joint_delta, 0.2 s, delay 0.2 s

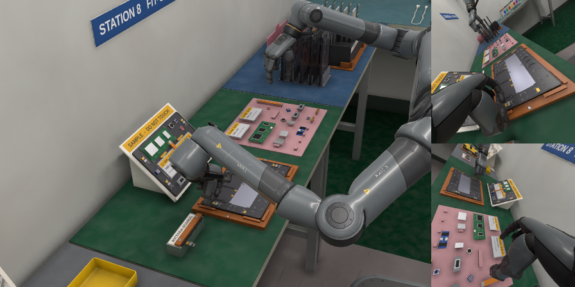R joints 18 66 -3 114 85 -77 -16, 546 -308 146, 0 0 -100, 68 74 0, 39, tips 17 8 124, 27 84 125, 6 44 75, -13 40 67. L joints 34 49 -18 89 90 -88 -60, 581 254 43, 0 -1 -100, -8 100 -1, 0, tips 18 -33 106, 25 -56 107, 6 -43 71, -13 -40 63. Torso joints 587. Base. Camera 184 1219 869, 31 -79 -53, -94 -34 -5

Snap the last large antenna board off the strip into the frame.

Rt500500500i500501500m500500500r500500500 L521558538387554433382504t499501501i500495502m500500504r500500503 B500500500
